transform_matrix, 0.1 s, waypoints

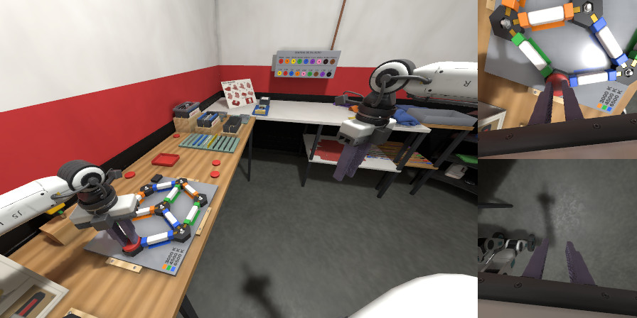R 340 -480 243, 1 0 -100, -7 -100 0, 35. L 532 151 64, 1 0 -100, -17 -99 0, 18. Base. Head -26 34. Camera 145 -39 546, 75 -36 -56, -43 -90 0
right matrix: 0.997 -0.072 0.008 0.340 -0.072 -0.997 0.001 -0.480 0.008 -0.001 -1.000 0.243; gripper: 0.035
left matrix: 0.985 -0.171 0.006 0.532 -0.171 -0.985 0.000 0.151 0.006 -0.001 -1.000 0.064; gripper: 0.018
base: 0.000 0.000 0.000
head: -0.449 0.600

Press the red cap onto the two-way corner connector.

right matrix: 0.997 -0.072 0.005 0.344 -0.072 -0.997 -0.005 -0.479 0.005 0.004 -1.000 0.242
left matrix: 0.986 -0.169 -0.001 0.532 -0.169 -0.986 -0.001 0.151 -0.001 0.001 -1.000 0.041
base: 0.000 0.000 -0.001
